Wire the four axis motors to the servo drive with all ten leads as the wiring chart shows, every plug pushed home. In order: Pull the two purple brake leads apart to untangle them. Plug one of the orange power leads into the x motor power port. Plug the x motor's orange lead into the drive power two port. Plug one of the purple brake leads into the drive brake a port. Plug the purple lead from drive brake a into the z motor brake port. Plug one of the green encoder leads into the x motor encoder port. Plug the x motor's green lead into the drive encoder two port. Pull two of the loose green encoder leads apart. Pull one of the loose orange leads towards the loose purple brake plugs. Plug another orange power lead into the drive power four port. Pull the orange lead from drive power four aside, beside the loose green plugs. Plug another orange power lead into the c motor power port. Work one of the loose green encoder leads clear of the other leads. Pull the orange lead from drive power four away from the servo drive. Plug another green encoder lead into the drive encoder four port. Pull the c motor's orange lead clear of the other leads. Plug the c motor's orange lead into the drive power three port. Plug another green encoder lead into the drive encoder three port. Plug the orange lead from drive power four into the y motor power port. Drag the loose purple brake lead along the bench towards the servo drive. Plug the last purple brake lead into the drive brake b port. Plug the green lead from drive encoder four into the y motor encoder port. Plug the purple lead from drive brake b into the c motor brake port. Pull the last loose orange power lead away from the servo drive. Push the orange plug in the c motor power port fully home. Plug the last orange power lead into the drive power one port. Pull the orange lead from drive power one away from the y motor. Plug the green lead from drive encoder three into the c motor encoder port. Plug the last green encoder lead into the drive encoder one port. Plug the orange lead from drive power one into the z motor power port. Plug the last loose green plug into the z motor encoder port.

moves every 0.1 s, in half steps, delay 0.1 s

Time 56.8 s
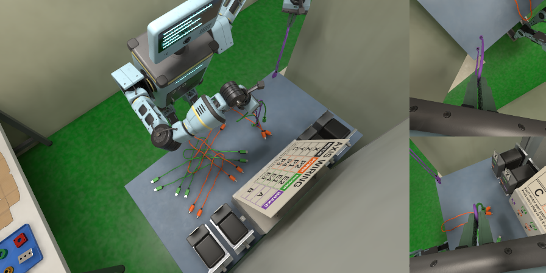C564 R544708390555577532551500414006e449699346 L590697492501600505403499525004e545664549

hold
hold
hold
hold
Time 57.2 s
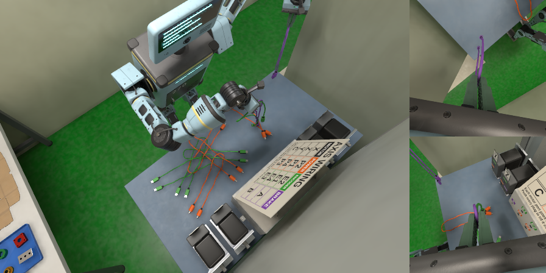C564 R544708390555577532551500414006e449699346 L590697492501600505403499525004e545664549

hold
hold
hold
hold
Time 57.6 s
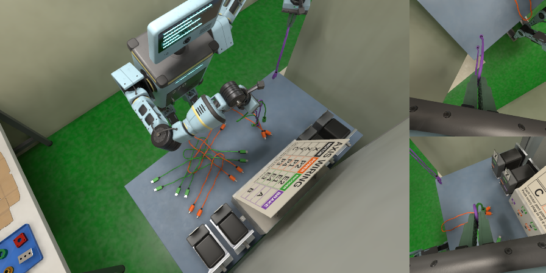C564 R544708390555577532551500414006e449699346 L590697492501600505403499525004e545664549

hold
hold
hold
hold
